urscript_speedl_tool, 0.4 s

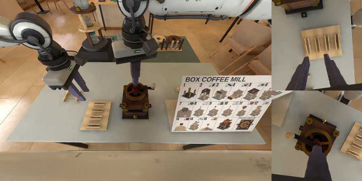R -2 307 268, 0 100 -1, -96 0 -27, 0. L -233 359 238, 0 100 0, -1 0 -100, 38. Base. Head 0 54. Camera 536, 0 81 58, 100 0 0

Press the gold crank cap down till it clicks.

speedl(in_tool([0.001, 0.000, -0.003, 0.00, 0.00, 0.00]), a=5) # right
rq_move(199) # right
speedl(in_tool([0.000, 0.000, 0.000, 0.00, 0.00, 0.00]), a=5) # left
rq_move(179) # left
set_base([0.000, 0.000, 0.000])
set_head([0.00, 0.00])
